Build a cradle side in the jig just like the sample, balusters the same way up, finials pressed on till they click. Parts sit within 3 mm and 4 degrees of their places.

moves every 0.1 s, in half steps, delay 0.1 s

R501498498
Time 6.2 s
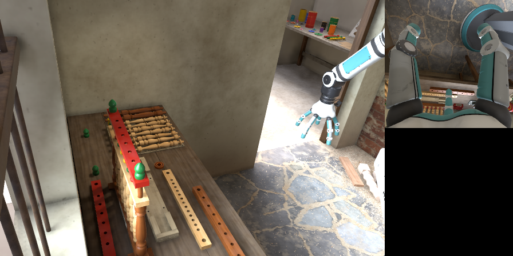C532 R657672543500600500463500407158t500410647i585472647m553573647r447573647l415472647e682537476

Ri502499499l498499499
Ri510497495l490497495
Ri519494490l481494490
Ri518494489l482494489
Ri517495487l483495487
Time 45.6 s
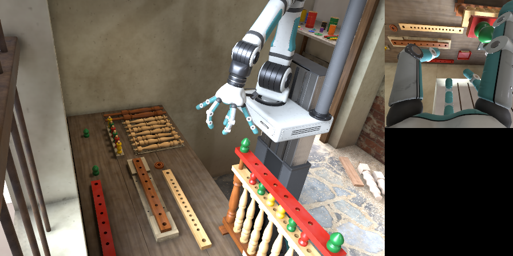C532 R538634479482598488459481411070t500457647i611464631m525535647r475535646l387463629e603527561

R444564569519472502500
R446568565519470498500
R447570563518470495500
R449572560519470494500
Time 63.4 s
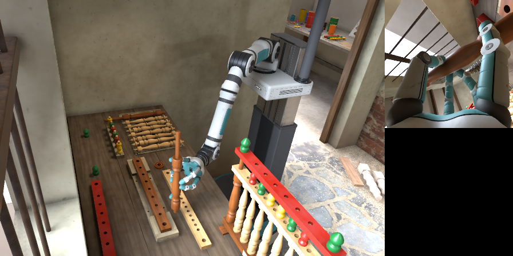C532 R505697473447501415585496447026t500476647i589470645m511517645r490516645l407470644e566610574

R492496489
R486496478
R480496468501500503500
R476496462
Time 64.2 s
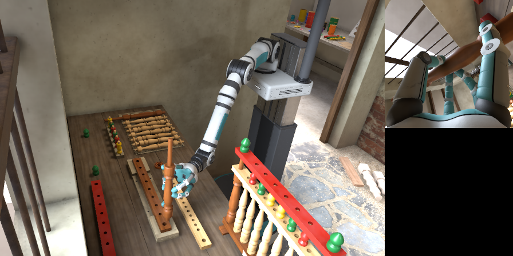C532 R497697461447501415585498447026t500476647i589470645m511517645r490516645l407470644e566620574

R493496492
R497496496
hold
R503496504
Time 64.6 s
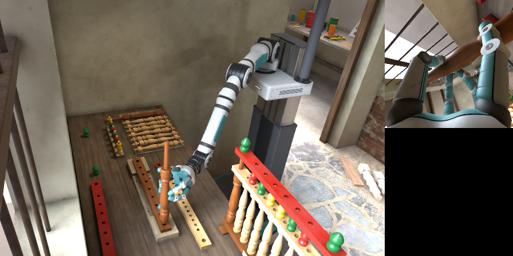C532 R495697458447502415585498447026t500476647i589470645m511517645r490516645l407470644e566624574

hold
hold
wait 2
R500500504
R502504505
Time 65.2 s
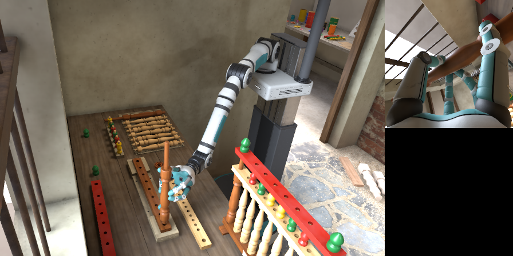C532 R495697458447502415585498447026t500476647i589470645m511517645r490516645l407470644e566624574

R502508505
R503508504
R501508503
R501508503
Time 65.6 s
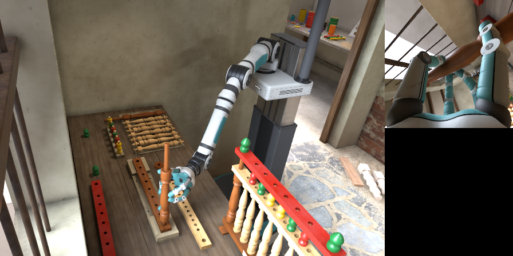C532 R495700458447502415585498447026t500476647i589470645m511517645r490516645l407470644e566626574

R501508503
R501504503
R501500503
R502500505
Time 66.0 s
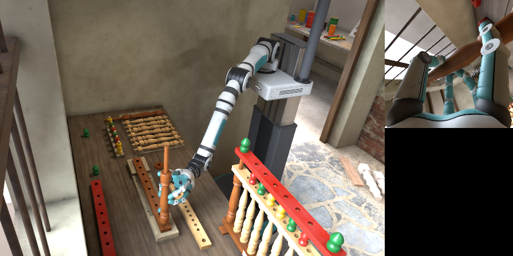C532 R495702458447502415585498447026t500476647i589470645m511517645r490516645l407470644e566629575

hold
hold
R501496503
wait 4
R503502504
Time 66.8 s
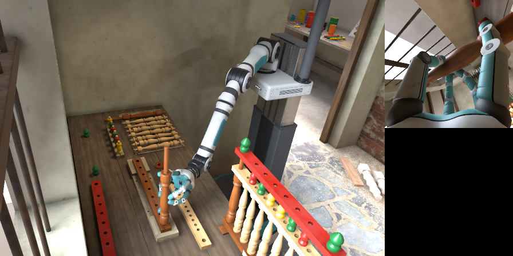C532 R495702458447502415585498447026t500476647i589470645m511517645r490516645l407470644e566630575

R503508504t499534476m509474489r494474488
R503510504t499530481i500501500m509479492r493479491
R501508503499500502500t499527484m509481494r494482493
R501508503t499524486m508483495r494483494
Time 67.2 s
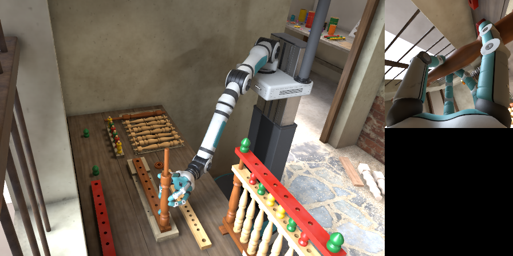C532 R495704458447502415585498447027t500476647i588470645m512517645r489516646l407470644e566632575

R503506504t499518491m502490497r500490496
R501500503t500506498m501496499r499496499
Rt500499500i501500500m499500500r501500500
Rm500500499r500500499
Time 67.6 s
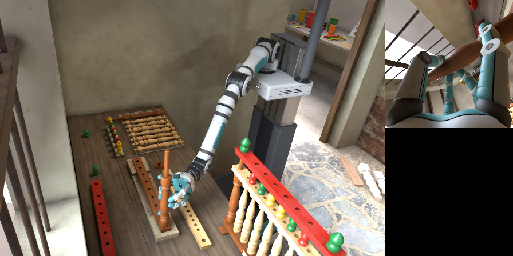C532 R495706458447501415585499447029t500475647i588471646m512518646r488517646l407470644e566635575

Rt500500499m501500499r500500499
Rt500500499m502500499r499500499
R503498504t500498499m503502500r498502500
Rt500494499i505499497m506506500r494507500l494498496
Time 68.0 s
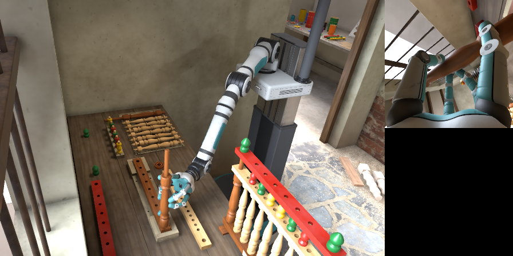C532 R495706458447501415585499447032t500473647i588470646m512519646r488518646l407470644e566635576

Rt500491500i516495490m509509501r492510501l489496493
Rt500495500i517496489m506507501r494507501l486495490
Ri515496490m503503501l488496490
Ri510497493l492498493
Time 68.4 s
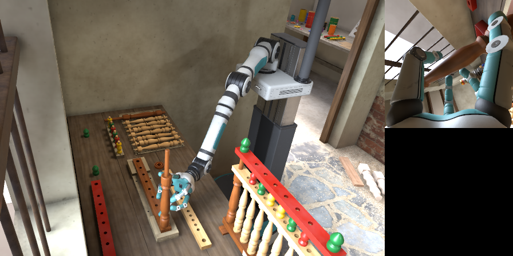C532 R495706458447501415585499447051t500465646i603466637m520527646r481527646l395465636e566635575

Ri507498495l493498494
Ri504499496l493498494
Rl496499496
Ri502499498
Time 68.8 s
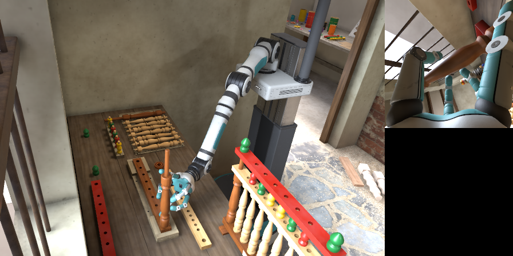C532 R495706458447501415585499447052t500465646i611464631m520527647r480527647l388464630e566635575

Ri502499498
Ri504499496
R505496512i502500498
R512496521
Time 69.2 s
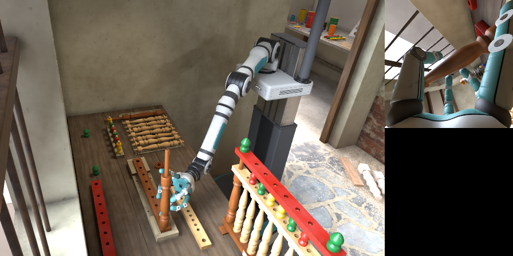C532 R496706459447501415585499447052t500465646i612464630m520527647r480527647l388464630e566635575

R521494535
R526494546t500501500m499498500r501499500
R522496560504502497500t500504500m497496500r503496500
R512500571511504492500m497496500
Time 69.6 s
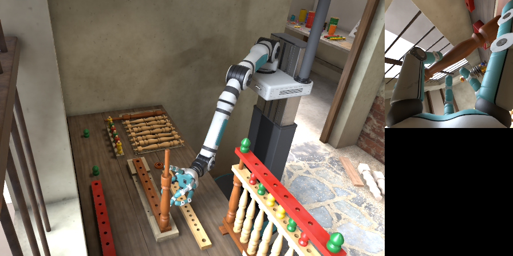C532 R500706466447502415585499447050t500466646i613464629m520526647r481527647l388464629e566626574

R496502582518506486500t500504500m497496500r503496500
R480504591524506483500t500501500m499499500r501499500
R471506597528508480500t500506498i498500502m496495498r503495498l502500502
R467506600528510478500t500501500i500499500m499499500r500499500l499500500
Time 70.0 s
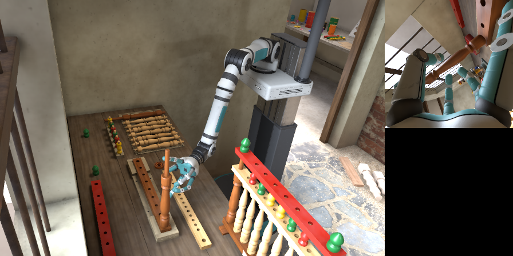C532 R498708484444520419582498443041t500470646i613464629m517523647r484523647l388464630e562609576

R467508600527510476500t500501500m499499500r501499500
R467508600527510476500t500505498i498501502m497495498r504495498l502501502
R467510600527512476500t500499500i500501500m500501500r500501500l500500499
R470510599526512475500t500499502m501502501l498499498
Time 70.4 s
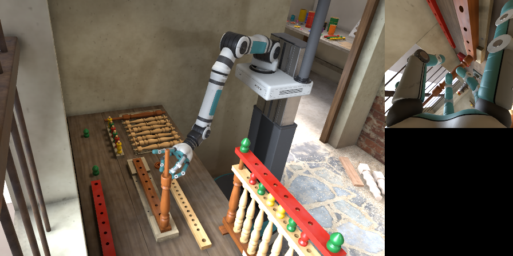C532 R491711506444545430577496436032t500475645i612464630m514519645r486519645l389464631e556593584

R472510595526512475500t500498502
R472512595526514475500i501499499
R474512594526514475500r499501501
R475512592526514475500
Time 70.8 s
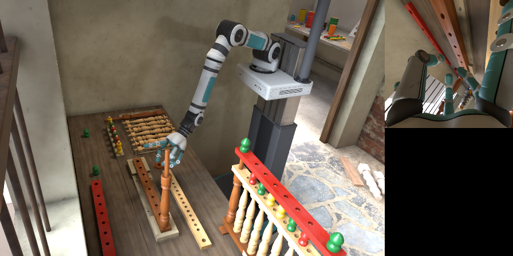C532 R485714527449567446569494428038t500473647i613463629m516522647r484522646l387464629e552583592

R476512591526514475500
R479514590526514475500
R480512588527514477500
R480514588527514477500
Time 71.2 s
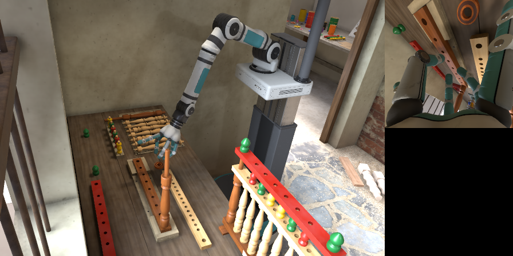C532 R481718547458584465561496420038t500473647i613463629m516522647r484522647l387463629e548578600

R480514586527514477500
R480512586527516477500
R480512588528516480500
R481512584528516480500
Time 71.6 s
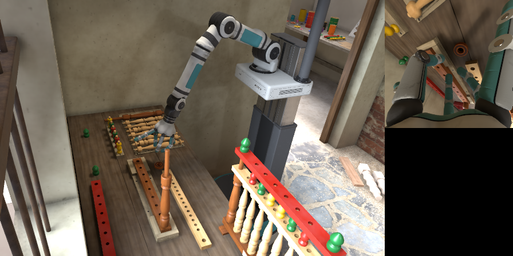C532 R477722565471595486551503414038t500473647i613463629m516522647r484522647l387463629e544578605

R482512582528516480500
R483510581527516482500
R486510571526514484500
R487506558522512486500
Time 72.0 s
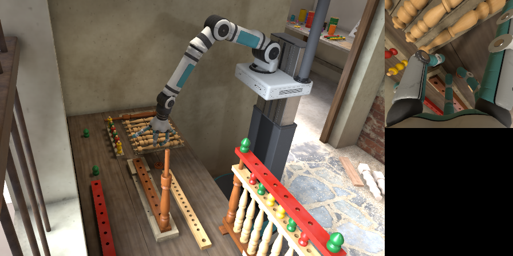C532 R474725583485599508542513410038t500473647i613463629m516522647r484522647l387463629e539582609

R492504540517508493500
R494502526511506496500
hold
R500498504
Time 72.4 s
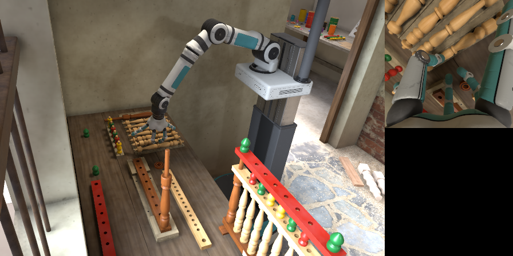C532 R472726591492598519538521410038t500473647i613463629m516522647r484522647l387463629e537587611

R501498503500500500500
hold
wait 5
R502500501
hold
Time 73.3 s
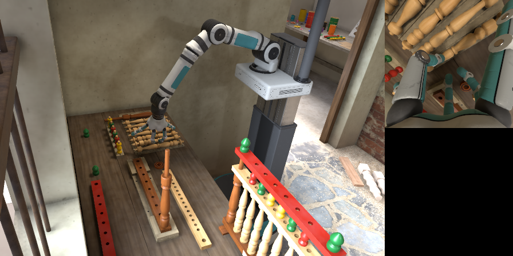C532 R472726591492598519538521410038t500473647i613463629m516522647r484522647l387463629e536587611

hold
hold
R500510504
R500524509
R498540513
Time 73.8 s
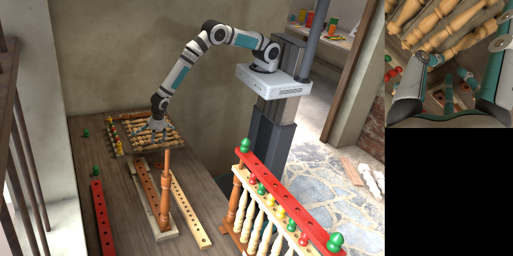C532 R472727591492598519538521410038t500473647i613463629m516522647r484522647l387463629e536588611

R496548513
R496548513
R497542512
R498530508
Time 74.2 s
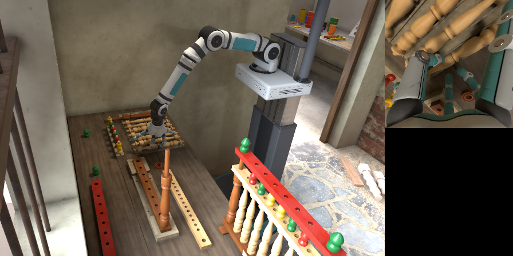C532 R471737593492598519538521410038t500473647i613463629m516522647r484522647l387463629e534596611

R499518506
hold
R501500503
hold
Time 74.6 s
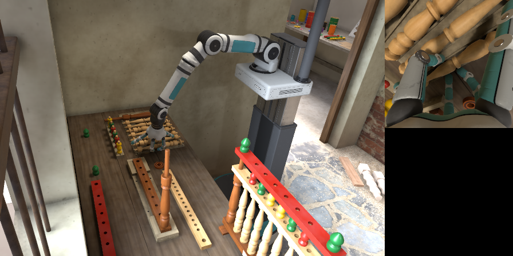C532 R471742594492598519538521410038t500473647i613463629m516522647r484522647l387463629e532600611

Rt500504500m498497500r502497500
Rt500507500m496494500r504494500
Rt500510500m494491500r506492500
Rt500505500m496495500r505493500
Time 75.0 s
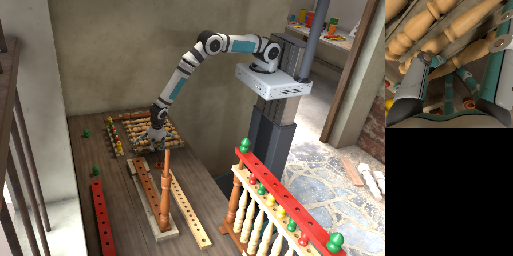C532 R471742594492598519538521410029t500478647i613463629m513518647r486519647l387463629e533600611

Rt500502499m499498499r501498499
Rt500514492i498501502m493489492r507490493l502500502
Rt500526483i496502504m487480485r512482486l505501504
Rt500533476i494502505m483475480r516476481l507502507
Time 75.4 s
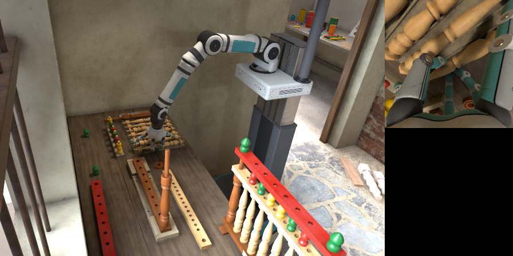C532 R471742594492598519538521410023t500480647i612464630m510516646r489516646l388463630e533600611

Rt500533476i494502505m485476482l506502505
Ri494502505m488476483r513476483l506502505
Rt500532476i494502505m490475483r512476483l506502505
Ri494502505r511475483l503501503
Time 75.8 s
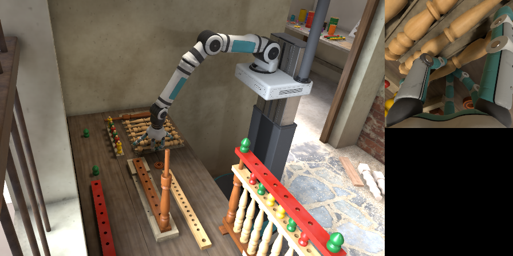C532 R471742594492598519538521410020t500481646i605466636m507515645r492516645l397466638e533600611

hold
R502494501
R503486499m491474483r510475483l501501500
R504468495
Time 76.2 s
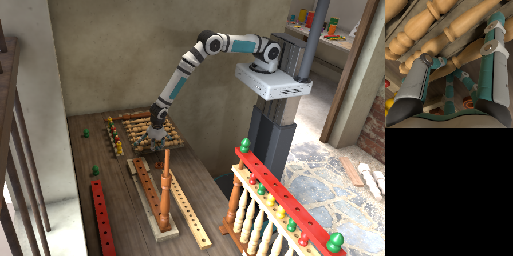C532 R471741594492598519538521410020t500481646i600468640m507515645r492516645l401467640e533600611

R506450492498500499500
R507440472492496503500m492474483r509474483
R510442443484490510500
R514448420476486517500m493474483r508474483
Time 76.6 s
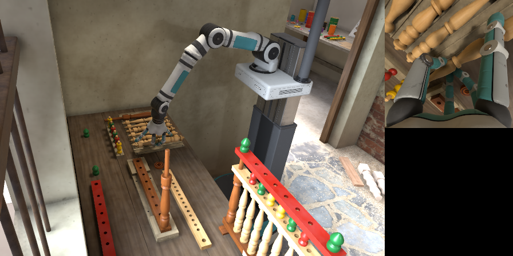C532 R472731589489598515539518410020t500480646i600468640m508515645r491516645l405469643e535592610

R515452414472484520500
R516452412471484519500m494473484
R515452414471484519500
R517452415472484522500m494473484r507474484
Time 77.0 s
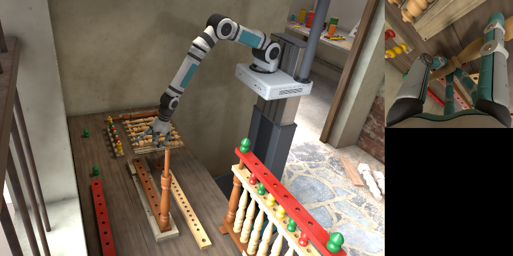C532 R474721569474596493548507413020t500480646i600468640m508515645r491516645l405470643e542580607

R519452416472486522500
R521452415472486522500
R521454415471486524500t500533475m495473484r506474484
R524454414473486524500
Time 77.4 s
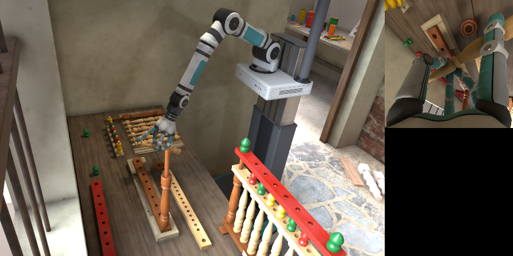C532 R477711550461587471557498418020t500480646i600468640m508515645r491515645l405470643e548573604

R528458411473486524500
R526458410473488524500m496473484r505473484
R526462410472488526500
R526464410473488527500m497473484r504473484
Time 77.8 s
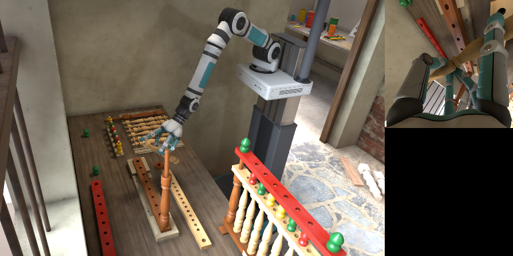C532 R482702529449571451565494425020t500480646i600468640m508515645r491515645l405470643e554571599

R526468410473488527500
R525474408472488526500
R524478405472490526500m498473485r503473485
R522482404473490527500
